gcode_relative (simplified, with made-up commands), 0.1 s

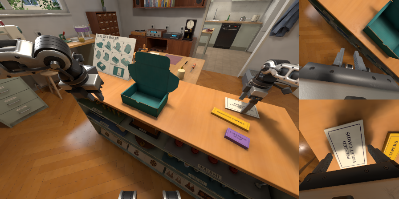R 517 -512 30, 0 0 -100, -87 50 0, 110. L 435 221 142, 34 0 -94, 0 -100 0, 30. Base. Head 0 42. Camera 124 0 415, 74 0 -67, 0 -100 0

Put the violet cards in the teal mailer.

T1 G91 G1 X-0.1 Y-0.2 Z-5.2 A0.0 B0.0 C0.0 S110.0
